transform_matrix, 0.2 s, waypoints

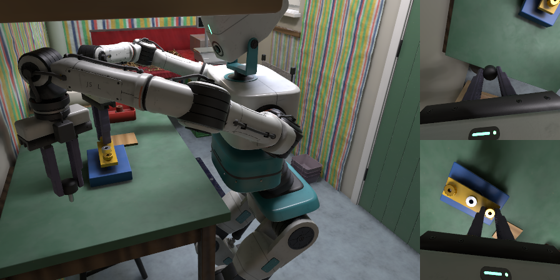R 493 -80 84, 0 0 -100, 46 -89 0, 26. L 559 261 145, 1 -1 -100, -83 -55 0, 35. Base. Camera 429 913 561, -25 -85 -46, -96 27 1
right matrix: 0.890 0.457 -0.001 0.493 0.457 -0.890 0.000 -0.080 -0.001 -0.001 -1.000 0.084; gripper: 0.026
left matrix: 0.552 -0.834 0.006 0.559 -0.834 -0.552 -0.006 0.261 0.008 -0.002 -1.000 0.145; gripper: 0.035
base: 0.000 0.000 0.000

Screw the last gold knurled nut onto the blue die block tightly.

right matrix: 0.907 -0.421 -0.001 0.493 -0.421 -0.907 0.000 -0.079 -0.001 0.000 -1.000 0.083; gripper: 0.015
left matrix: 0.558 -0.830 0.001 0.559 -0.830 -0.558 -0.001 0.261 0.001 0.000 -1.000 0.145; gripper: 0.024
